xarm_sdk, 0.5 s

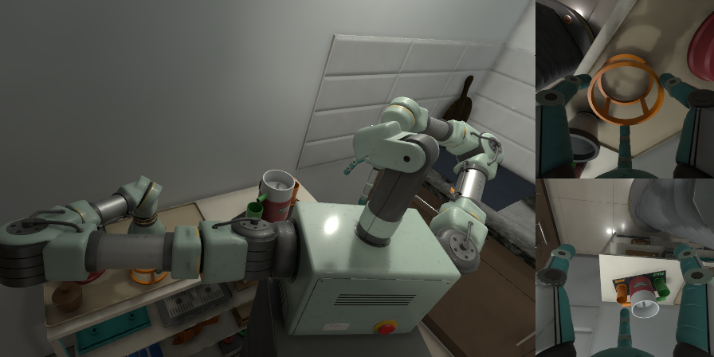R 340 -160 1147, 0 0 -100, 0 100 0, 142, tips 0 -82 147, 71 41 147, -71 41 147. L 250 467 900, 0 0 -100, -10 99 0, 104, tips 0 62 147, 51 -29 147, -51 -29 147. Base. Camera -342 305 1672, 78 -18 -60, -10 -98 17
right.set_servo_cartesian([339.6, -159.6, 1146.9, 179.9, 0.0, 179.8])
right.set_gripper_position(850)
right.move_thumb(0.0, -81.8, 146.7)
right.move_index(70.7, 40.8, 146.7)
right.move_middle(-70.7, 40.8, 146.7)
left.set_servo_cartesian([250.3, 467.1, 900.0, -180.0, 0.1, -174.1])
left.set_gripper_position(620)
left.move_thumb(0.0, 61.7, 147.0)
left.move_index(51.0, -29.4, 146.7)
left.move_middle(-51.2, -29.3, 146.7)
base.move(0.0, 0.0, 0.0)

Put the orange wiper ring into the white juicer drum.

right.set_servo_cartesian([339.2, -159.7, 1147.0, 179.9, 0.0, 179.8])
left.set_servo_cartesian([288.1, 429.9, 1001.2, -180.0, 0.2, -175.2])
left.set_gripper_position(531)
left.move_thumb(0.0, 49.9, 147.8)
left.move_index(35.2, -20.3, 146.5)
left.move_middle(-36.0, -20.9, 146.7)
base.move(-0.1, 0.0, 0.0)
